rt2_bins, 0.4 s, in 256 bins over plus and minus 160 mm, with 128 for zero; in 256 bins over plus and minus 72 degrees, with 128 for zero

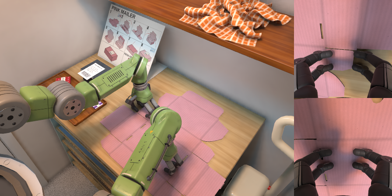R 495 -78 799, 1 0 -100, -1 100 0, 46, tips 18 -32 130, 18 30 129, -18 30 129, -18 -31 129. L 632 142 802, 1 -14 -99, 0 99 -14, 46, tips 18 31 131, 18 -31 130, -18 -31 130, -18 31 131. Base. Camera 147 -325 1580, 51 48 -71, 68 -73 0

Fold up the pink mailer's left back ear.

0 128 128 128 128 128 128 160 128 129 129 128 129 129 128 129 128 128 128 128 131 123 130 128 128 127 162 128 128 128 128 128 128 128 128 128 128 128 128 128 128 128
